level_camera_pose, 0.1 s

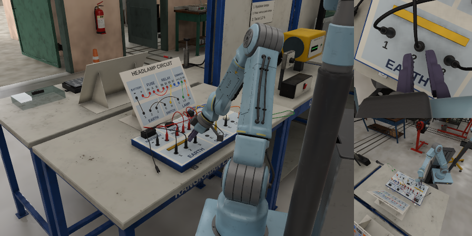R 57 614 1087, -55 83 7, 15 2 99, 17. Base. Camera 666, 0 43 90, 100 0 0
R514653522445583507515502599017 B500500500

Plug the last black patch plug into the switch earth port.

R514647521458591505516502599017
